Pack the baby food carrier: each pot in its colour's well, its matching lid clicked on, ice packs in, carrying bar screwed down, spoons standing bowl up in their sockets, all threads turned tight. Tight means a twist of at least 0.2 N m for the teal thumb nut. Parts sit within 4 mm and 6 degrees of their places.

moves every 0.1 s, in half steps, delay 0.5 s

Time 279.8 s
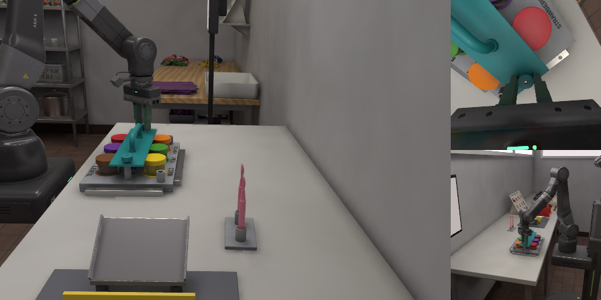C518 R438579531500600500420500560026e384450506

hold
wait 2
R498498498500492500500
R498498498500454500500
R500500500500414500500
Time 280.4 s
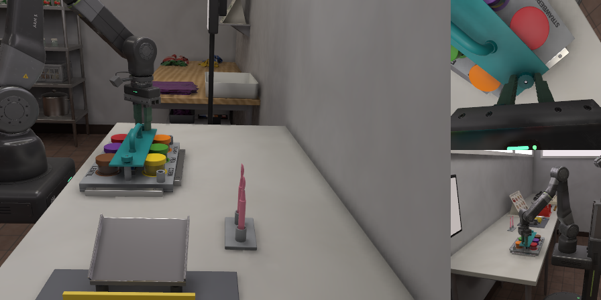C518 R438579531500600500420500560033e384450506

R500500500500396500500
R500498500500392500500
R498498498500392500500
R498500498500392500500
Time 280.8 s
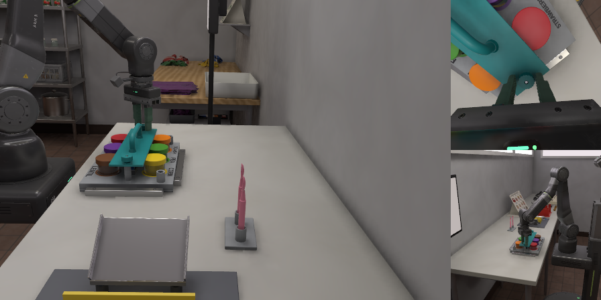C518 R438579530500600500412500547033e384450506

R500500498500392500500
R500500500500394500500
R500500500500394500500
R498498498500392500500
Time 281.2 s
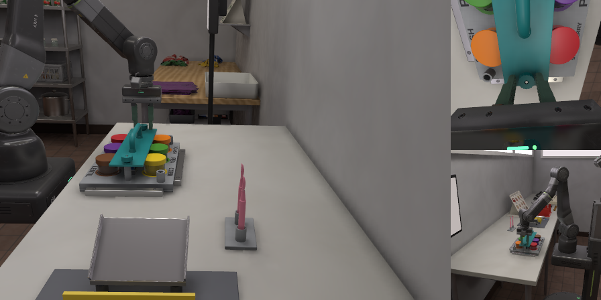C518 R438579531500600500405500469033e384450506

R498498498500392500500
R498500498500392500500
R500500500500392500500
R500500500500392500500
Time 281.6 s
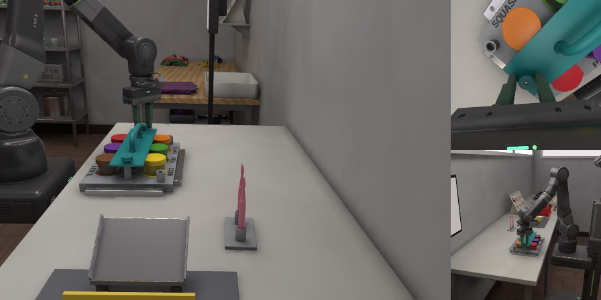C518 R438579531500600500457500410033e384450506

R500500498500392500500
R498498498500392500500
R498498500500394500500
R500500500500394500500
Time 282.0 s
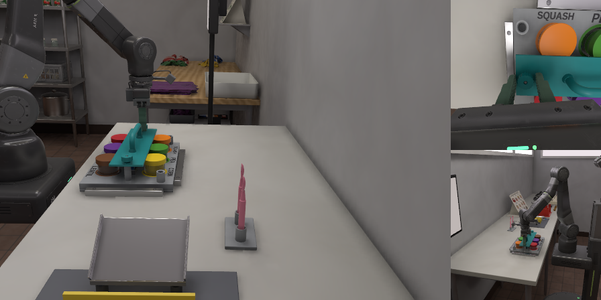C518 R438579531500600500537500407033e384450506

R500500498500392500500
R500498498500392500500
R498498500500392500500
R498500500500392500500
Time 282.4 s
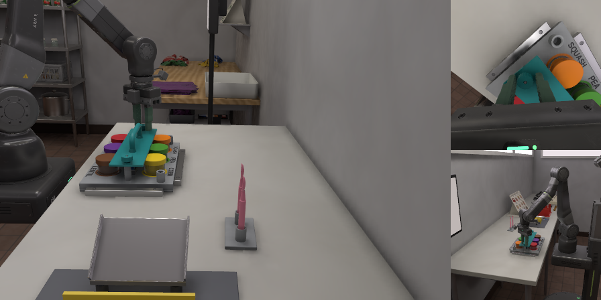C518 R438579531500600500593500463033e384450506

R500500498500392500500
R500500498500392498500
R500500500500392498500
R498498500500392500500
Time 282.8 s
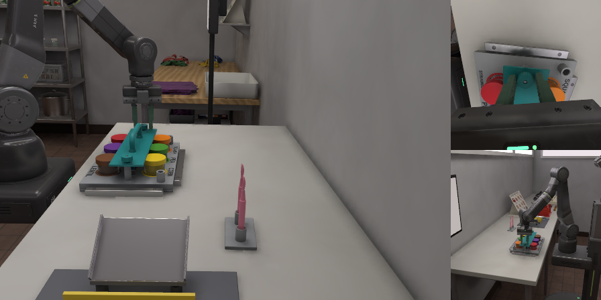C518 R438579531500600500590500543033e384450506

R498498498500394500500
R500500498500400500500
R500500498500438500500
R500500500500478500500
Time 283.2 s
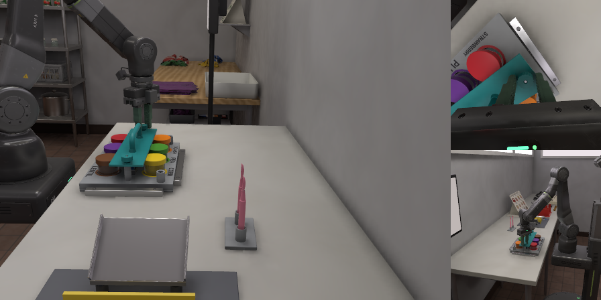C518 R438579531500600500530500595033e384450506

hold
R498498500500500500490
hold
hold
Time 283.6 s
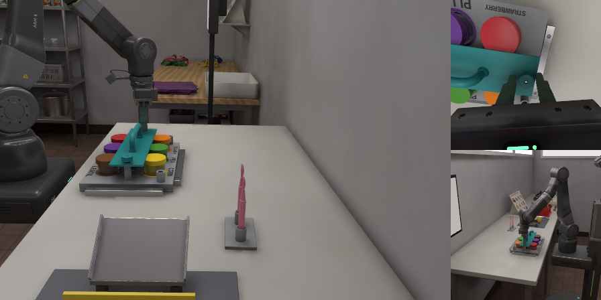C518 R438579531500600500464500593033e384450506

R500500498
R500500498500508500500
R500500498500546500496
R500500498500588500500
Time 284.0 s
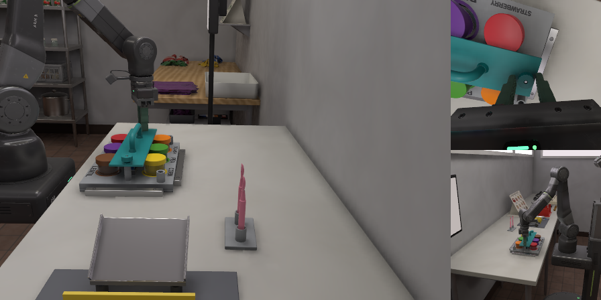C518 R438579531500600500462500593027e384450506

R500500498500604500500
R500500498500608500500
R500500498500608500500
R500500500500608500500
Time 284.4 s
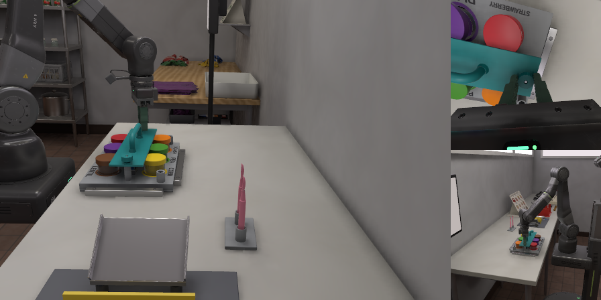C518 R438579531500600500477500597026e384450506

R500500500500608500500
R500500500500608500500
R500500500500608500500
R500500500500608500500
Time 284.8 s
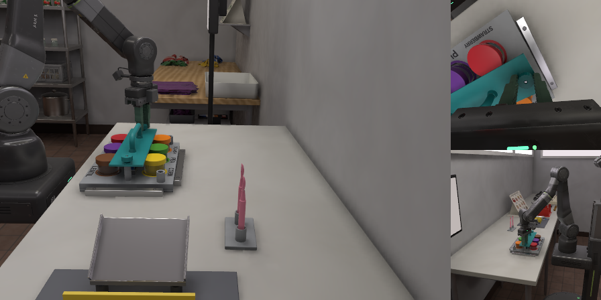C518 R438579531500600500554500584026e384450506

R500500500500608500500
R500500500500608500500
R502500500500608500500
R502500500500608500500
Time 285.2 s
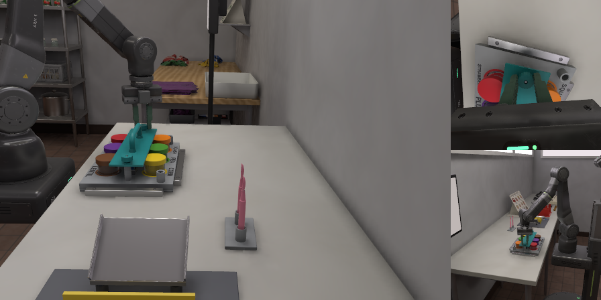C518 R438579531500600500598500518026e384450506

R502500500500608500500
R502500498500608500500
R502500498500608500500
R502500498498608498500
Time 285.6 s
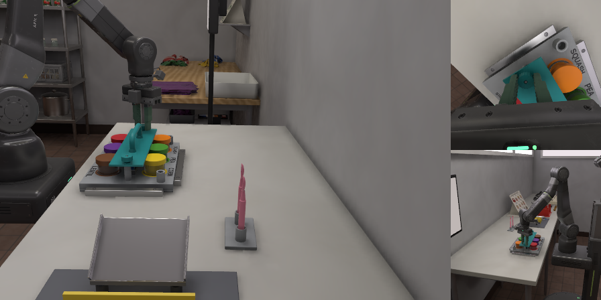C518 R438579531500600500580500440026e384450506

R502500498498608498500
R502500498500608500490
R502500498500608500500
R502500498500608500500
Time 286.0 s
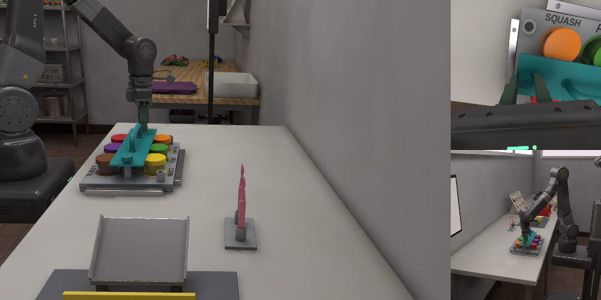C518 R438579531500600500510500401026e384450506

R502500498500608500500
R502500498500606500500
R500500498500586500500
R500500498500564500500
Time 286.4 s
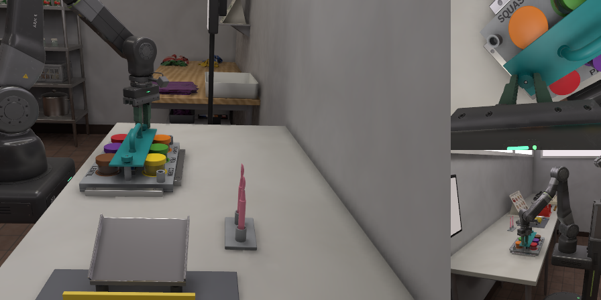C518 R438579531500600500434500425026e384450506

R500500498500554500500
R500500498500552500500
R500500498498554500500
R500500498498554500500
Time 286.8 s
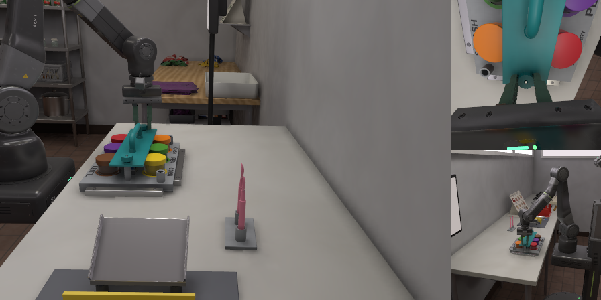C518 R438579531500600500401500490026e384450506

R500500498500554500500
R500500498500552498500
R502500498500532498500
R502500498500512500500
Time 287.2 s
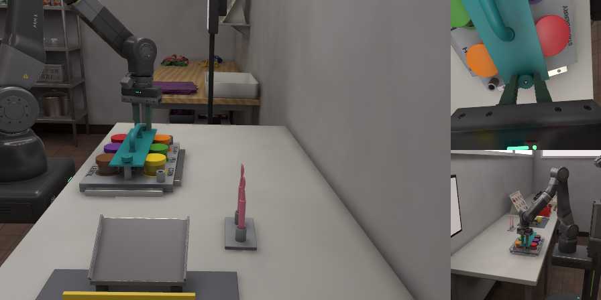C518 R438579531500600500404500529026e384450506

hold
hold
R500500498500502500511
hold
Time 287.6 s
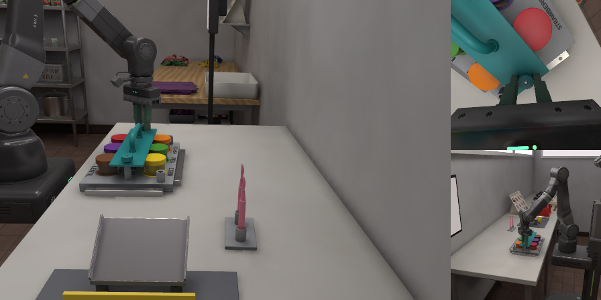C518 R438579531500600500419500558025e384450506

hold
hold
R500500500
hold
hold
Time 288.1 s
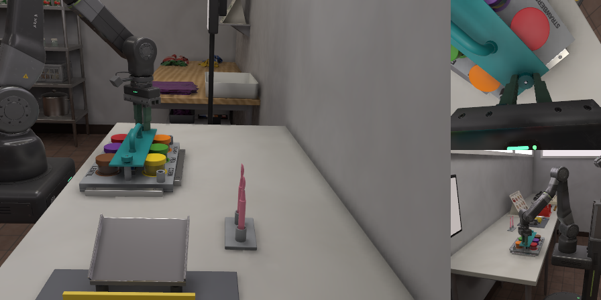C518 R438579531500600500420500559029e384450506

hold
hold
hold
hold
hold
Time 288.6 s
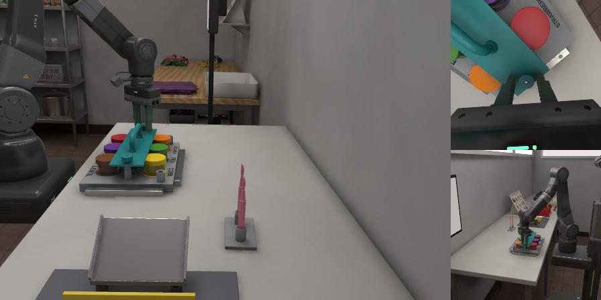C518 R438579531500600500420500560036e384450506

R498484500
R499466496
R507444483500498500500
R519434464500496500500
R533448438500492500500
R545472416500488500500
R552484407500486500500
R554488405500486500500
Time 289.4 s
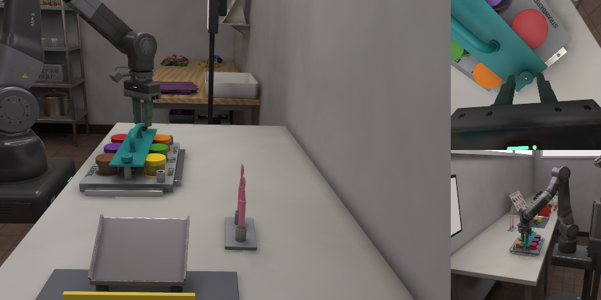C518 R439572529500600500420500559036e380448502

R554490405500486500500
R552490405498486500500
R552490405498486500500
R552490405498486498500
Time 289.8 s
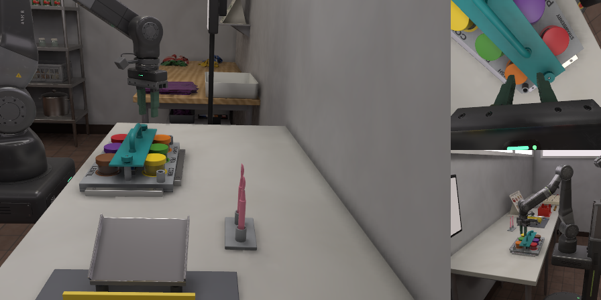C518 R448564513500600500415500553036e378448496

R553490403498486498500
R552488405498486500500
R552490405498486500500
R552490407498486500500
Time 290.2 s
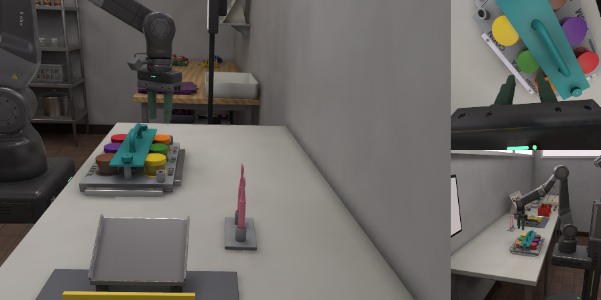C518 R459562492499600501410499544036e385449492

R552488407500486500500
R552488407500486500500
R552488407498486500500
R552488407498488500500
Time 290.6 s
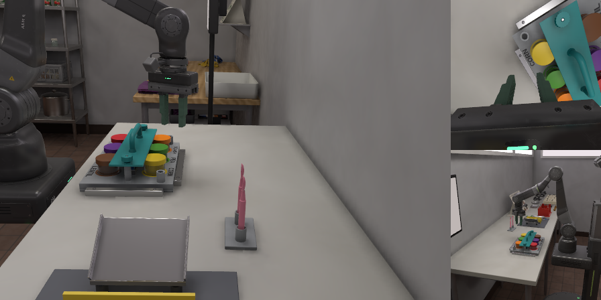C518 R471559471500600500406500534036e395451487

R550488406498488498500
R550488406498486498500
R550488408500486500500
R550488408500486500500
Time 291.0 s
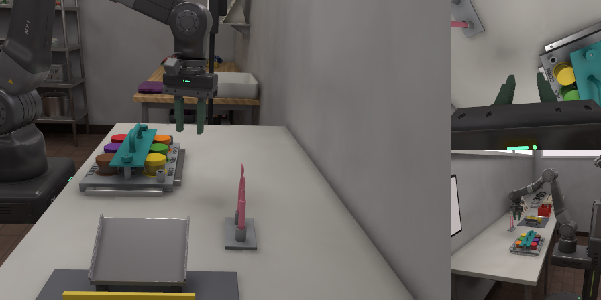C518 R483557450499600500403499523036e406456480

R550488408498486500500
R547492412498488500500
R539514429500490498500
R528534449500492498500
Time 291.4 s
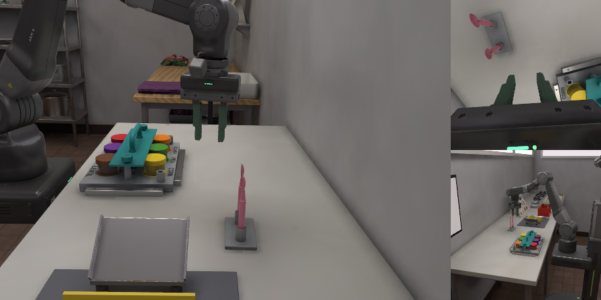C518 R495554429500600501401500513036e418463470

R514534476
R503524494
R498512502
hold
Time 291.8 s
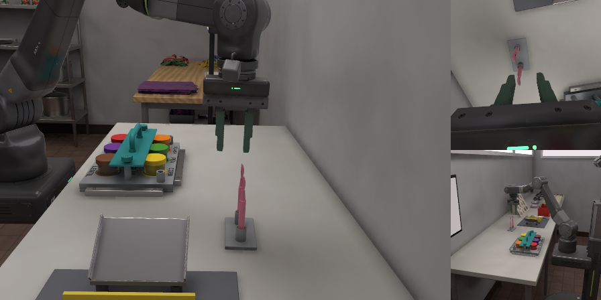C518 R505555410500600501400500504036e429474459

hold
hold
hold
hold
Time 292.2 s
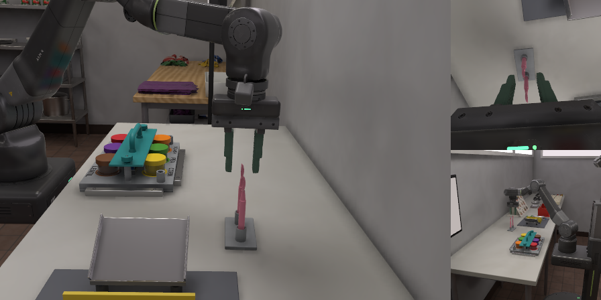C518 R507560407500600500400500502036e433478457

R497496506
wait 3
R504516503500496500500
R508534503500492500500
R504548503
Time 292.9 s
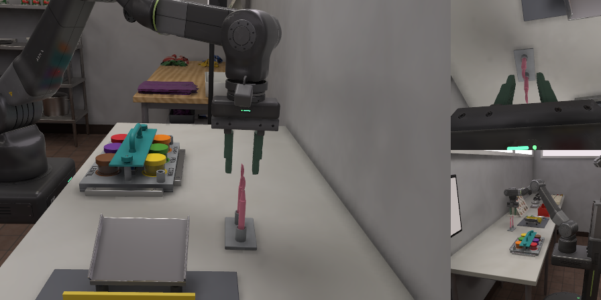C518 R507560407500600500400500502036e432478457

R500554502
R498556502
R498554502
R498542502
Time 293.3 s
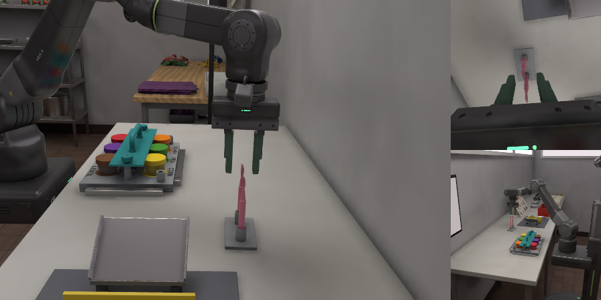C518 R508563407500600500400500500036e434480457

R498530502
R498514502
hold
hold
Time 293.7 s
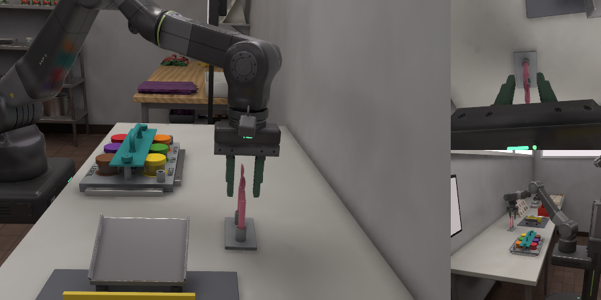C518 R508575407500600500400500499036e437483455

R498496502498500500473
hold
R498498502500500500500
hold
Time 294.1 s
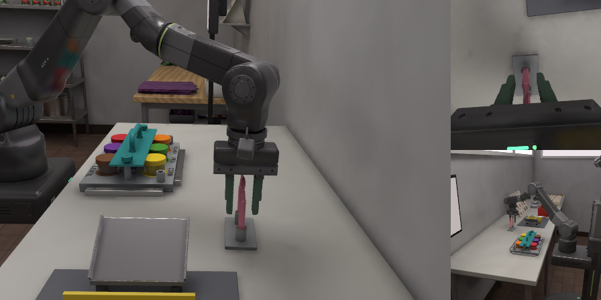C518 R508581407500600500400500499036e438485455

hold
hold
hold
hold
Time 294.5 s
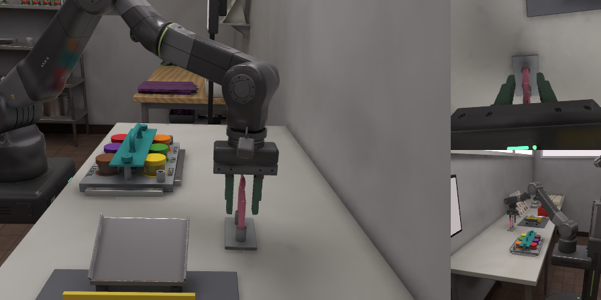C518 R508581407500600500400500499036e438484455

R500476502
R500452502
R497442504
R495444505
R490434513
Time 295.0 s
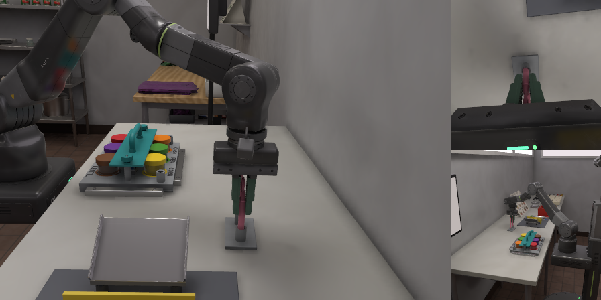C518 R508581407500600500400500499011e438484455

R478424525
R459442547500498500500
R444468565
R437486574
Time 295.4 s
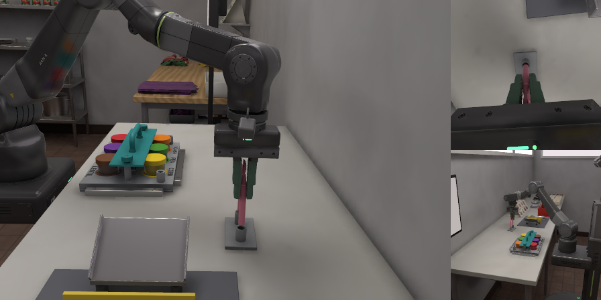C518 R508570408500600500400500499011e435481456

R434494577500498500500
R434498577
R434498577
R434498577
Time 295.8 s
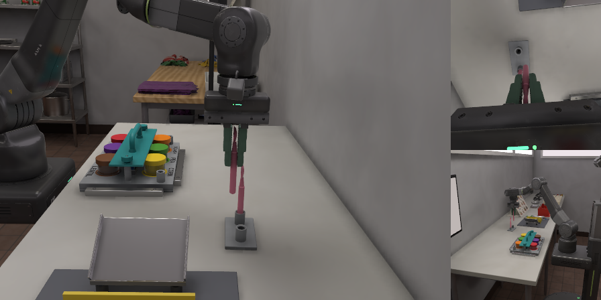C518 R500559417500600500400500498011e426470463

R434496575500498500500
R434496575
R434498575502498500500
R436502576502498502500
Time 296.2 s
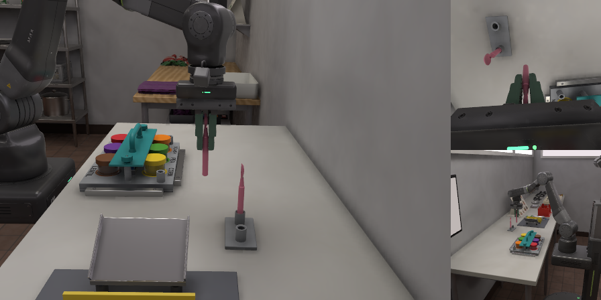C518 R486558433500600500400500497011e412459473

R441508570
R454522552
R471536532
R486536516
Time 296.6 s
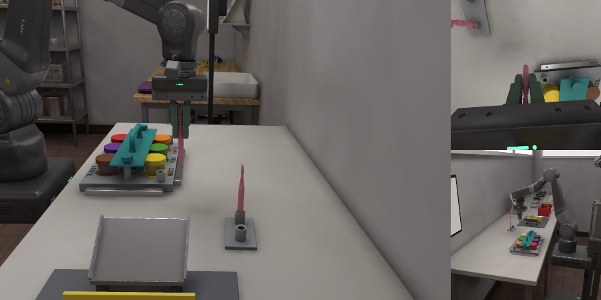C518 R472558450501600500400501496011e398452481

R495526507
R498512502
hold
hold
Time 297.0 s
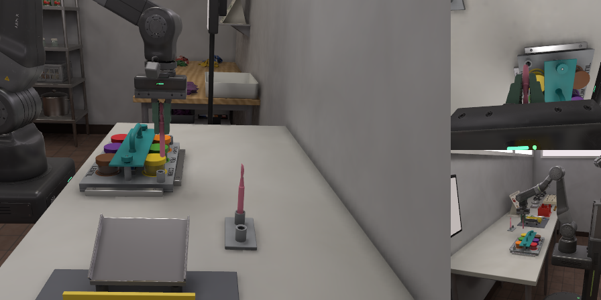C518 R462563462500600500400500495011e391450485

hold
hold
hold
R500500498
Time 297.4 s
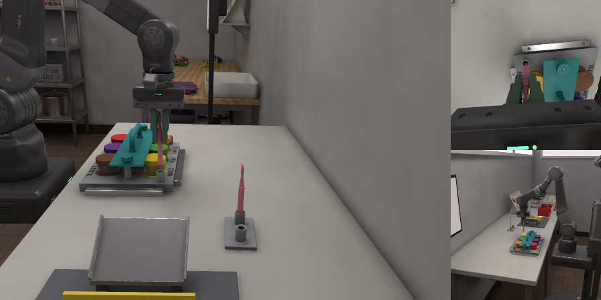C518 R462566463500600500400500495011e393451485

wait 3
R498512502
R498524502500498500500
R498526502
R498524502
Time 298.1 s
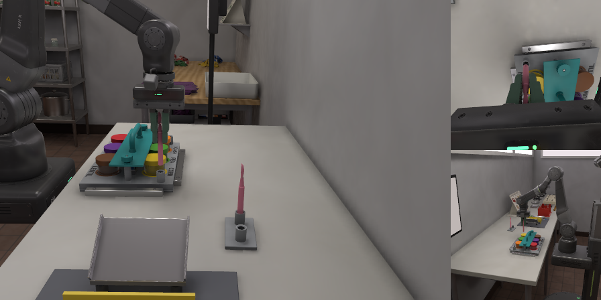C518 R462566462500600500400500495011e393451485

R498524500
R498524500
R498522500
R498518502
R500510500
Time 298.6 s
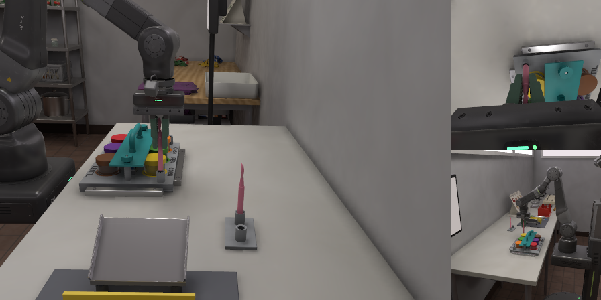C518 R462571463499600500400499494011e397452485

hold
R498500500
hold
R498500502500500500517
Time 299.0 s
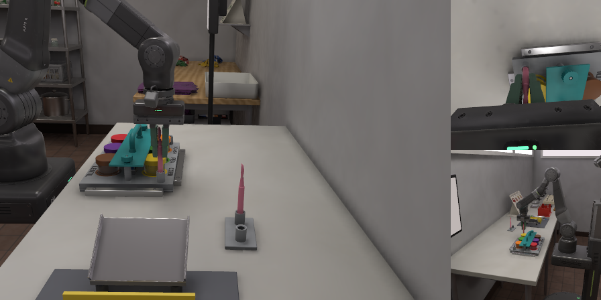C518 R462576462499600500400499494011e400453484

hold
hold
R498500500
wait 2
R498492500
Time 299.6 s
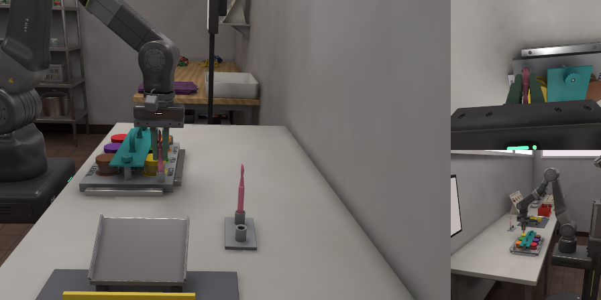C518 R462577463500600500400500494011e400453484

R500462500
R500428500
R498412502
R500416498500500500508
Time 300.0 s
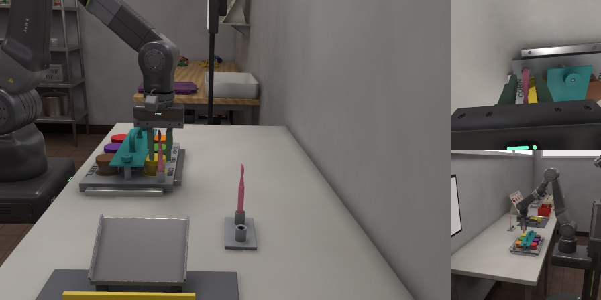C518 R462577463500600500400500494028e400453484

R524438477500502500500
R551462455
R567484441500504500500
R574498436
